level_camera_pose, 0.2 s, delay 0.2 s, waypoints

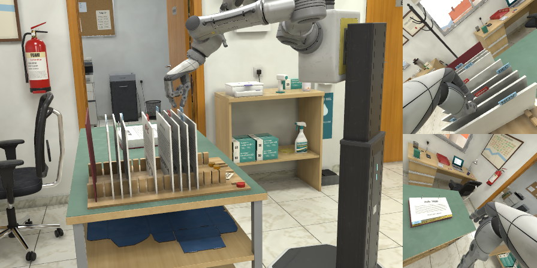R 54 49 2036, 0 100 0, -81 0 58, 104, tips 9 -10 133, 25 112 135, 7 113 135, -11 113 131. L -84 219 1411, 2 100 0, 97 -2 26, 1, tips 16 -38 135, 17 -63 136, 7 -47 80, -11 -43 72. Base. Camera 1333, -1 23 97, 100 3 0
R514512759500600500419500558104t500500500i500500500m500500500r500500500 L479555603502600500597498526001t500500500i500500500m500500500r500500500 B500500500

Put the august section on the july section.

L479556602500600500597500524000r499500499
